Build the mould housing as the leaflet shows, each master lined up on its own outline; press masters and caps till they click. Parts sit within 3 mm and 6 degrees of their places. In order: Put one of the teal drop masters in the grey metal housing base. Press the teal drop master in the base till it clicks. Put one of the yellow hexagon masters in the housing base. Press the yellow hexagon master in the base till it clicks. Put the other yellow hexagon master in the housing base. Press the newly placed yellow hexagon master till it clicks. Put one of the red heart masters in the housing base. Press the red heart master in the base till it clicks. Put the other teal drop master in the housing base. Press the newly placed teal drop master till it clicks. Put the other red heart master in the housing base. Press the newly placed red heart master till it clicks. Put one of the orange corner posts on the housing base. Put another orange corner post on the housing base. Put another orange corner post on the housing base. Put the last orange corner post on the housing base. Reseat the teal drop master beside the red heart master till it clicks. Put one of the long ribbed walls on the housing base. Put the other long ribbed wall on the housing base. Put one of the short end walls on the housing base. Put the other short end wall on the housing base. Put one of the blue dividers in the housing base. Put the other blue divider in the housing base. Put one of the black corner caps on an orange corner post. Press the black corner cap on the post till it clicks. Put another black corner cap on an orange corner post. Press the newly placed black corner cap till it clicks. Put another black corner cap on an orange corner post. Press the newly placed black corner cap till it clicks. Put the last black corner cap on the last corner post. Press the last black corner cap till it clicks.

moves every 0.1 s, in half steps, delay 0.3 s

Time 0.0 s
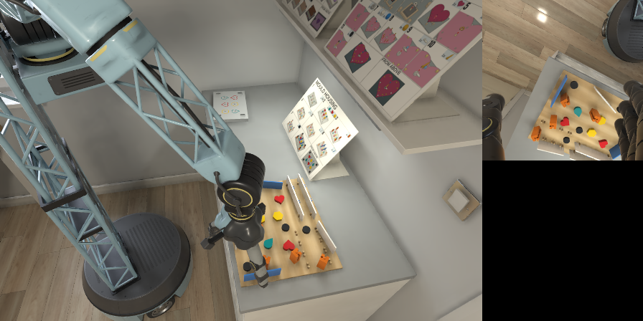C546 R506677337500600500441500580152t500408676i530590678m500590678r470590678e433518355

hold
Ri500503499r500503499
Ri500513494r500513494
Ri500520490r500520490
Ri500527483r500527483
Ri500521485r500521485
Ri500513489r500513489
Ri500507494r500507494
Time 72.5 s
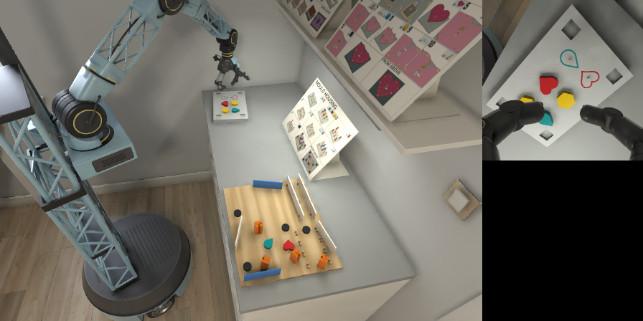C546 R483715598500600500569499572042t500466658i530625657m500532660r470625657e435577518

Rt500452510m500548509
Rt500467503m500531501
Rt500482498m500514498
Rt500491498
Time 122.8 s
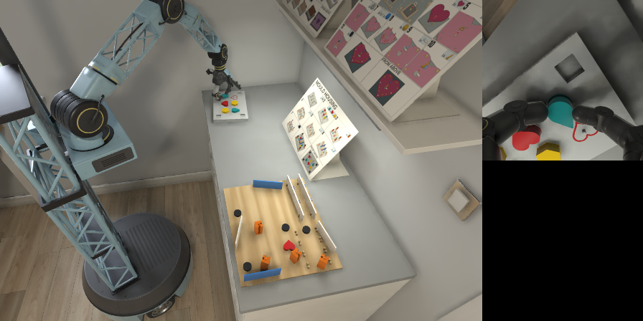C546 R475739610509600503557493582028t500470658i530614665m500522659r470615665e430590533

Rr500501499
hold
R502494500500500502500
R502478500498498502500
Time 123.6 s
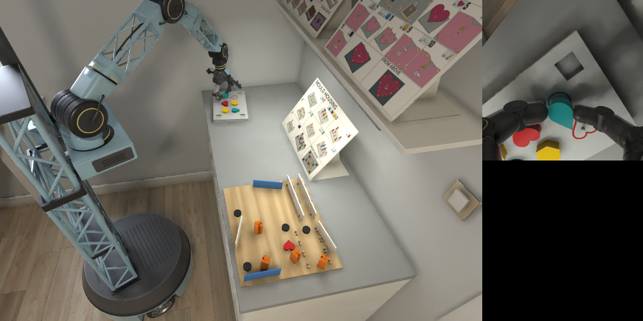C546 R476737610508600501556494582029t500470658i530616664m500522660r470617664e431590533

R498518498492498500500
R498510500
hold
hold
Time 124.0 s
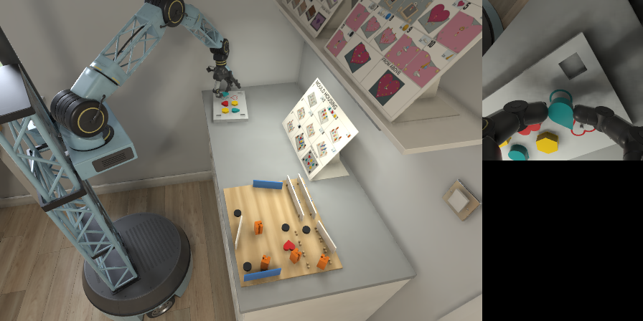C546 R475736610506599489552506585029t500470658i530616664m500522660r470617664e429595537

hold
R500494500
R500492500
R500496498502500502500
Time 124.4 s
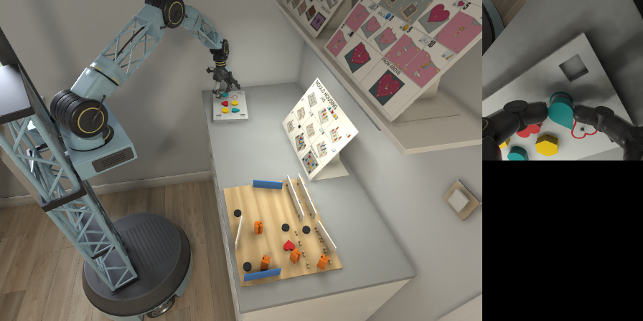C546 R475737610507599488552507585029t500470658i530616664m500522660r470617664e429596538

R500506498501498504500
R502512498501498504500
R502514500
R500508500500500502500
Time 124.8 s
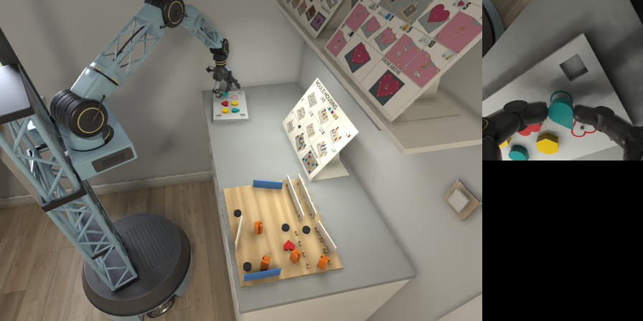C546 R475736610506599488552507585029t500470658i530616664m500522660r470617664e429596537

R498506500
R500504498
R498504498
R500504498
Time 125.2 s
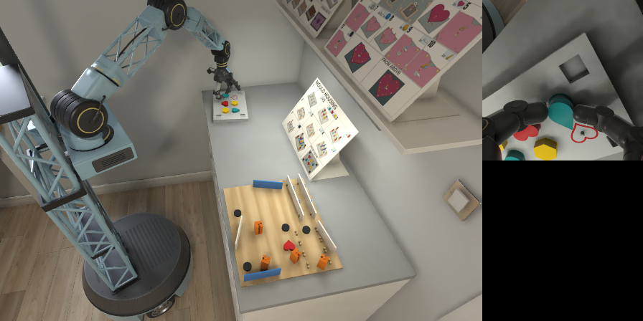C546 R475738610504599488551508586029t500470658i530616664m500522660r470617664e431598537

R500506500
hold
hold
hold
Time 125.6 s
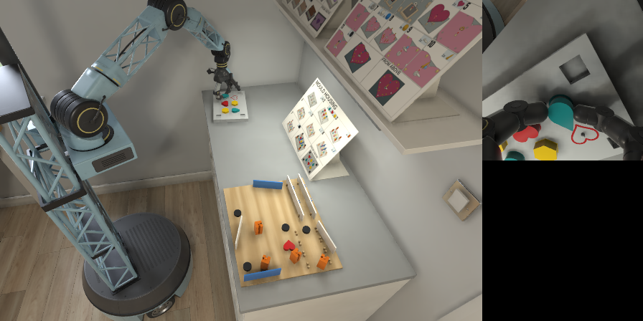C546 R475739610504599488551508586028t500470658i530616664m500522659r470617664e431598537

R500496498
R500492498
R500492500503502505500
R498496500506502510500
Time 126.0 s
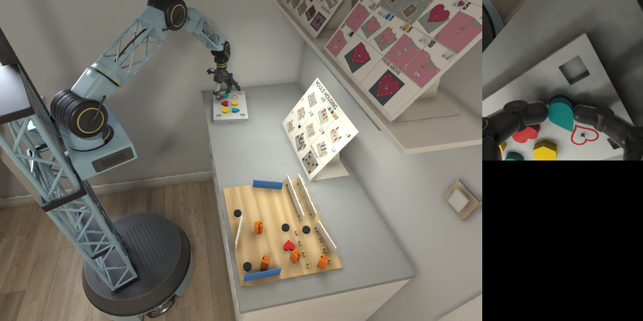C546 R475739610504599488551508586028t500470658i530616664m500522659r470617663e431598537

R500500500506502512500
R500502500504502509500
R500502502503502507500
R500502500
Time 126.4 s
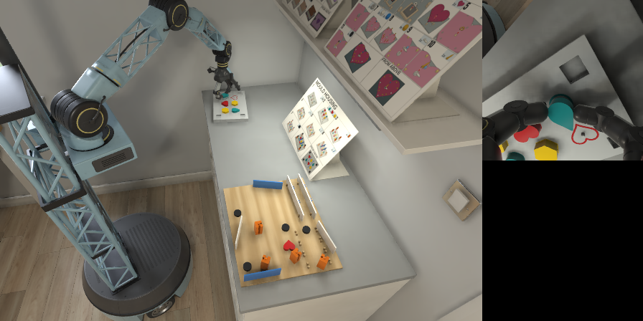C546 R475738610501599490551508585029t500470658i530616664m500522660r470617664e433598536

R500504498502500502500
hold
R500504498
R500504498
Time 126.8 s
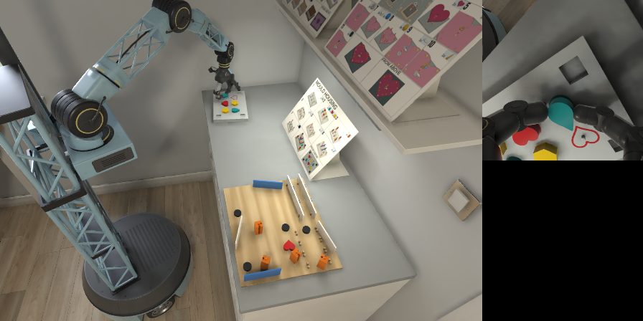C546 R475738610496600492552509585029t500470658i530616664m500522660r470617663e436599534

R500506500
R500506500
R500506498
hold
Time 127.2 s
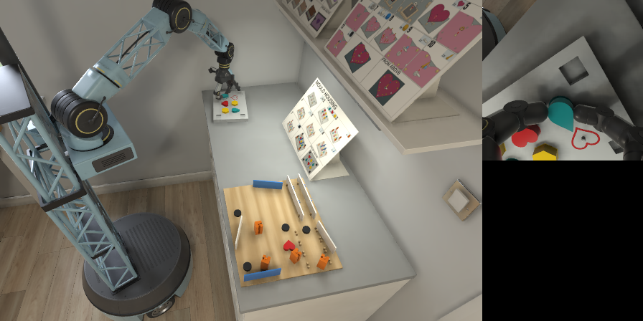C546 R475739610496600493551509585029t500470658i530616664m500522660r470618663e436599534

hold
hold
Rt500501500
Rt500501500m500499500r500499500
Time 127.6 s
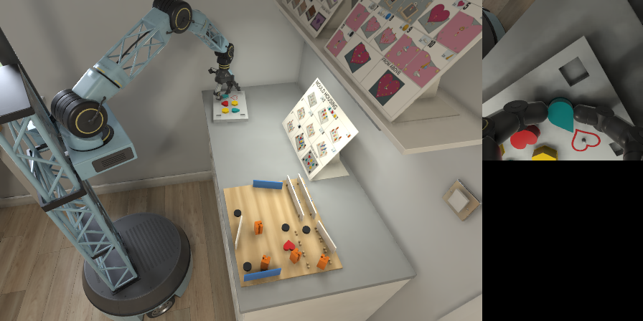C546 R475740610496600493551508585029t500470658i530616664m500522660r470618662e436599534

Rt500499500m500501500r500500501
hold
Rt500499500m500502500
Rt500498500r500499501
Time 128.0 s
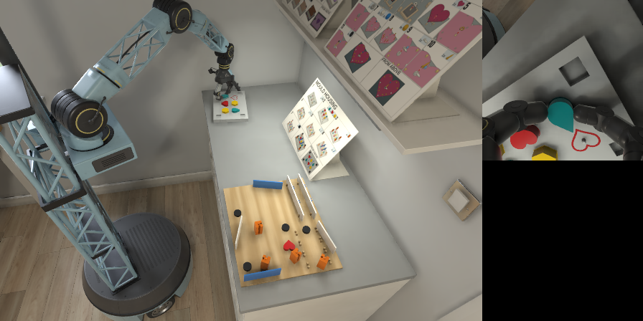C546 R475740610496600493551508586029t500470658i530616664m500522660r470618662e436599534

Rt500496499m500504500
Rt500496500m500505501
Rt500498500
Rt500501500m500504501r500498501
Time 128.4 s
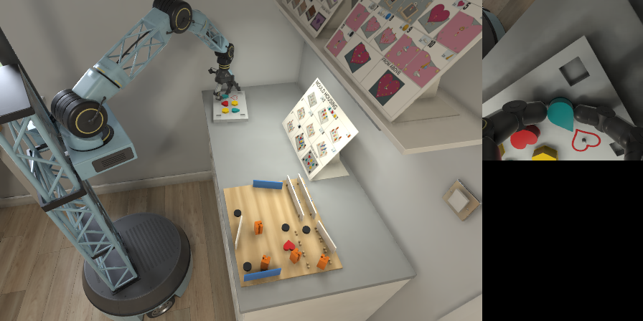C546 R475740610496600492551509585031t500469658i530616664m500524659r470619661e436599534

Rt500501500
Rr500498501
R500500500r500498502
R500494500r500497503
R500486500m500501501
R502476502502502498500r500498502
R507472506507502495500m500498500
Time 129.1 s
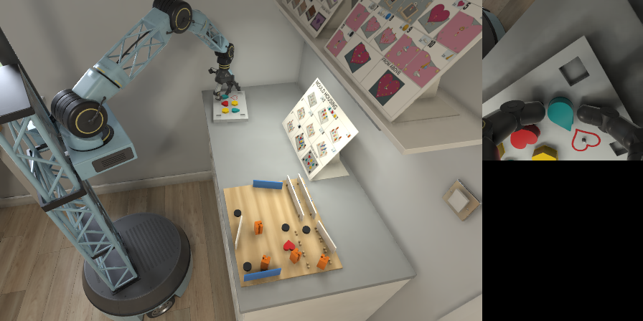C546 R475740610496600492551509585038t500467658i530616664m500528659r470619662e436599534

R513478515514500491500t500501500i500502498m500500499r500503498
R520488521521500488500i500505496r500505496
R519498523522500486500t500501500i500507495m500501500r500505496
R518502519519500488500t500501500i500506495r500505496
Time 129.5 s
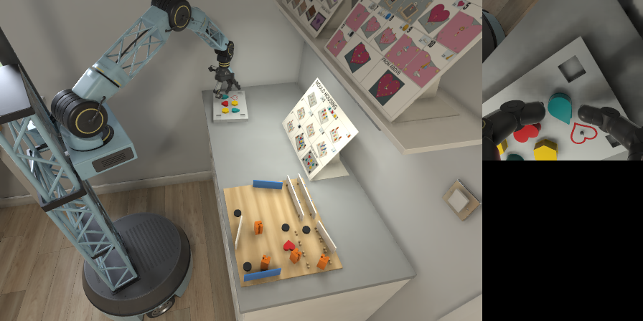C546 R475737611497600494552507585039t500467658i530616664m500529660r470617664e436596533

R510506510512500492500t500501500i500503497r500504496
R505512503
R500518500i500505496
R498520500i500505496
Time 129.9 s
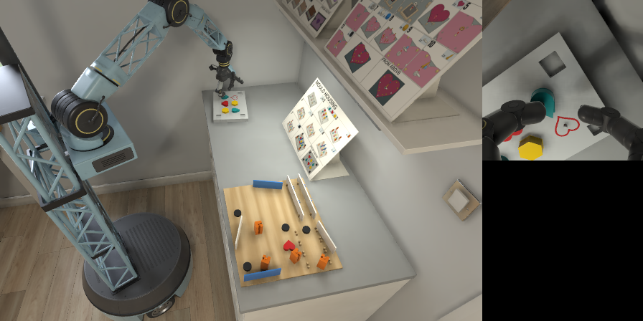C546 R479735616505600508552491585038t500468658i530624658m500529660r470622660e435592531

R500526500
R500532502
Rt500499503i500501499
hold
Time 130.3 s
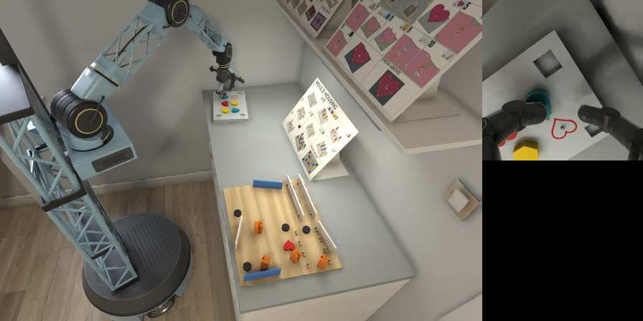C546 R480736616506599510552488585037t500469657i530621660m500529660r470624657e435592531

Rt500498506
hold
Rt500497507
R501510504t500491508m500505500
